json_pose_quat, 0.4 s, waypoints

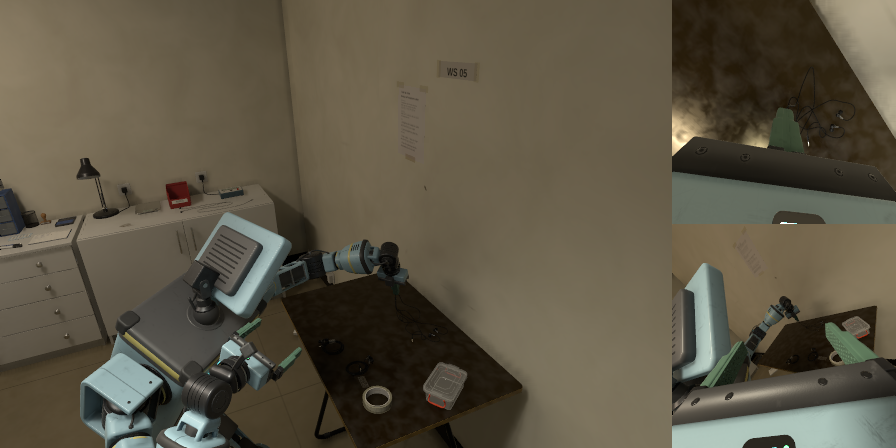R 410 -74 470, 14 99 -7, 93 -15 -35, 110. L 475 684 151, 4 31 -95, 99 -11 0, 0. Camera 886 -737 1084, -38 84 -39, 92 39 -7
{"right": {"position": [0.410, -0.074, 0.470], "rotation": [0.531, -0.627, -0.375, -0.428], "gripper": 0.110}, "left": {"position": [0.475, 0.684, 0.151], "rotation": [0.106, -0.737, -0.657, -0.120], "gripper": 0.000}}

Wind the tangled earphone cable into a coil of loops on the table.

{"right": {"position": [0.409, -0.074, 0.509], "rotation": [0.533, -0.629, -0.372, -0.426]}, "left": {"position": [0.476, 0.684, 0.189], "rotation": [0.111, -0.737, -0.656, -0.119]}}
